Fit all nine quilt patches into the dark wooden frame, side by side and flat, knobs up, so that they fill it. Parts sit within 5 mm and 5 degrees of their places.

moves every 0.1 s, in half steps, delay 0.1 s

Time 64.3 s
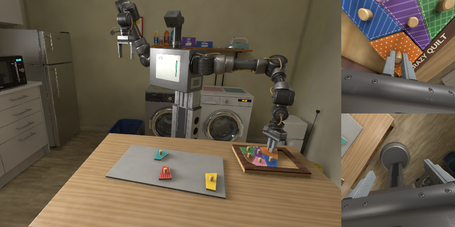C519 R425522565500600500424500565110e409440631 L633628486500600501468500595014e640522533

hold
hold
L499500502500500500500
hold
hold
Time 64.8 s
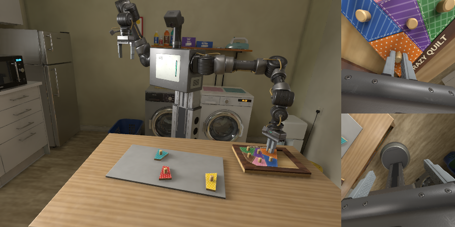C519 R425522565500600500424500565110e409440631 L633629486500600500468500595014e640522533

L502502501500500500512
hold
hold
hold
hold
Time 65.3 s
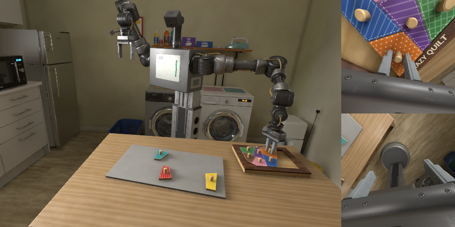C519 R425522565500600500424500565110e409440631 L633629486500600500468500595026e640522533

hold
hold
L500488500
L498476499
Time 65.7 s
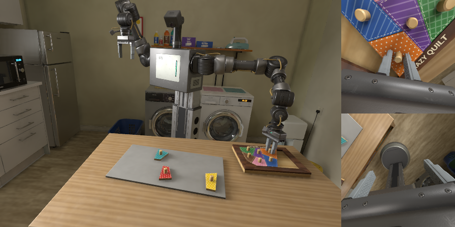C519 R425522565500600500424500565110e409440631 L633629486500600500468500595026e640522533

L497462498
L488454493500500500510
L469458481e499486495
L448468466e493500473
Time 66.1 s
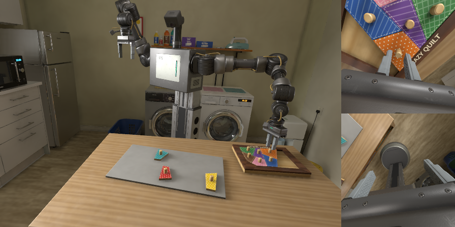C519 R425522565500600500424500565110e409440631 L630621484500600500468500595036e640518534

L421484446e486512442
L401494431e474516415
L384500421e464522397
L380500421
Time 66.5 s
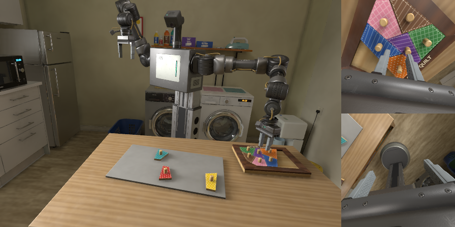C519 R425522565500600500424500565110e409440631 L613619472500600500468500595036e636521520

L375500416
L379500418
L379500418
L379500418
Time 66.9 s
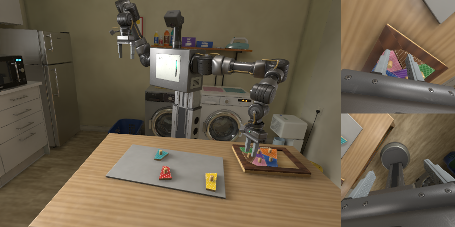C519 R425522565500600500424500565110e409440631 L588619455500600500468500595036e624525497

L378500420
L376500419
L378500420e394516413
L382502420e389510424
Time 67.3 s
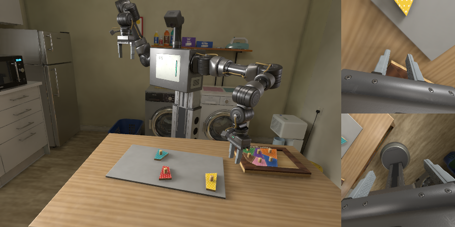C519 R425522565500600500424500565110e409440631 L564619439500600501468499595036e604529478

L393506426
L407514437
L430520453
L455522471
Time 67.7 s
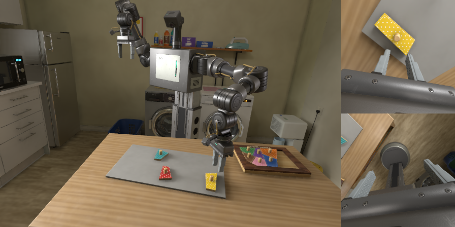C519 R425522565500600500424500565110e409440631 L546621426500600501468499595036e584532467

L480520486
L493514496
hold
hold
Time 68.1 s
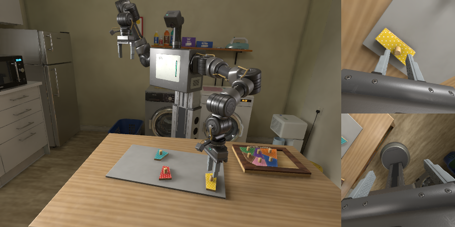C519 R425522565500600500424500565110e409440631 L543624424500600500468500595036e580533466

hold
L498506499
L499514497
L501524498
